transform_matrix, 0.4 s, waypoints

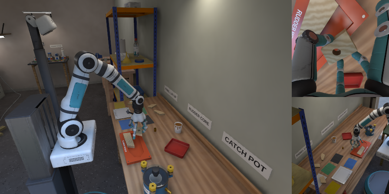R 465 161 89, 1 2 -100, 98 -20 0, 57, tips 0 -37 146, 98 -32 140, 22 30 146, -21 29 146, -98 -31 140. Base. Camera 309 -810 780, 20 89 -40, 98 -22 -1
matrix: 0.199 0.980 0.008 0.465 0.980 -0.199 0.024 0.161 0.025 0.004 -1.000 0.089; gripper: 0.057; thumb: 0.000 -0.037 0.146; index: 0.098 -0.032 0.140; middle: 0.022 0.030 0.146; ring: -0.021 0.029 0.146; little: -0.098 -0.031 0.140
base: 0.000 0.000 0.000

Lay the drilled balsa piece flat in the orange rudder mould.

matrix: -0.013 0.996 -0.090 0.441 1.000 0.013 -0.004 0.187 -0.003 -0.090 -0.996 0.062; gripper: 0.042; thumb: 0.000 -0.033 0.145; index: 0.097 -0.032 0.141; middle: 0.021 0.027 0.145; ring: -0.021 0.027 0.145; little: -0.099 -0.032 0.140
